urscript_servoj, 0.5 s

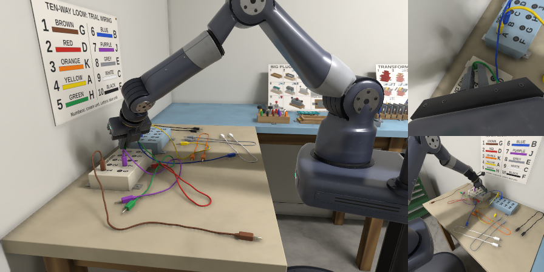R joints -24 58 65 -50 45 89, 689 155 73, 54 -35 -77, -53 -85 0, 11. Torso joints 535. Base. Camera 193 771 349, 33 -89 -32, -94 -35 -1
servoj([-0.4265, 1.0037, 1.1355, -0.8683, 0.7839, 1.5575])
rq_move(230)
set_torso([0.535])
set_base([0.000, 0.000, 0.0000])

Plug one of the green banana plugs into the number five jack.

servoj([-0.4250, 1.0388, 1.1358, -0.8946, 0.7576, 1.5984])
rq_move(255)
